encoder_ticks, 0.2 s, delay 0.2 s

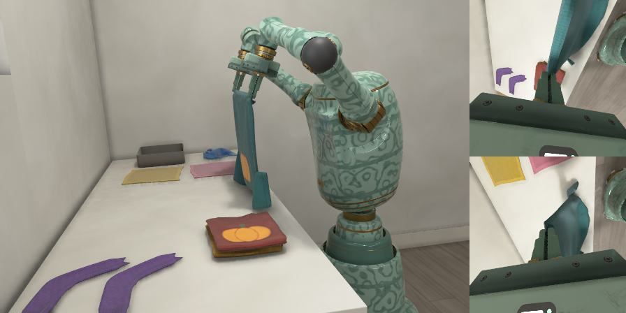R joints 148 45 -89 112 -111 125 -65, 438 -193 1196, 36 -1 -93, -93 1 -36, 3. L joints 145 35 -85 110 -112 125 -56, 432 130 1194, 37 1 -93, -93 -1 -37, 3. Torso joints 238. Base. Camera 669 1435 1282, -12 -97 -22, -99 14 -6
3729,2565,1032,3320,781,3472,1307,3,3694,2447,1082,3301,773,3471,1412,3,238,0,0,2048

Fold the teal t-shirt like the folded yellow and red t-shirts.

3681,2558,1013,3300,771,3439,1305,1,3645,2447,1061,3284,763,3438,1407,1,238,0,0,2048
